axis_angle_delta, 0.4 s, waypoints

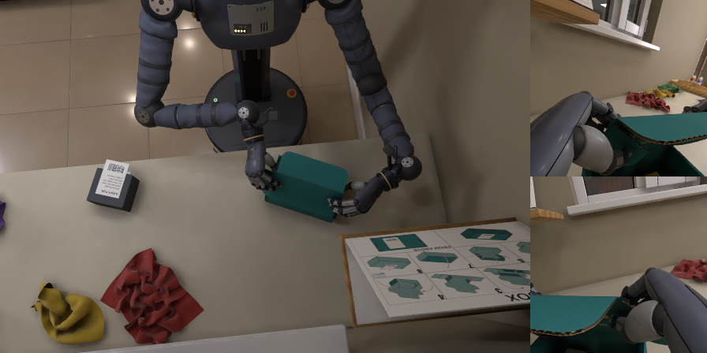R 544 37 159, 56 58 -59, 82 -49 30, 0, tips 15 41 123, 21 52 126, 4 55 124, -12 59 121, -27 67 109. L 600 190 164, -16 -83 -54, -86 39 -34, 22, tips 13 -28 125, 21 -64 125, 4 -67 125, -12 -64 122, -27 -66 109. Base. Camera 801 -30 1279, -24 2 -97, 10 100 0

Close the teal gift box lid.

right position: 0.0 0.1 0.0; rotation: -0.07 0.28 0.96 0.1; gripper: 0.1; thumb: 0.5 2.9 -1.6; index: -0.2 -2.1 -1.0; middle: 0.0 -0.8 -0.3; ring: 0.0 -0.3 -0.1; little: 0.0 -0.1 0.0
left position: 0.4 -0.4 0.2; rotation: -0.64 0.76 -0.13 0.1; gripper: 1.9; thumb: 0.2 -0.1 -0.1; index: 0.0 0.6 0.0; middle: 0.0 0.0 0.0; ring: 0.0 -0.2 0.0; little: 0.0 0.6 0.0
base: 0.0 0.0 0.0
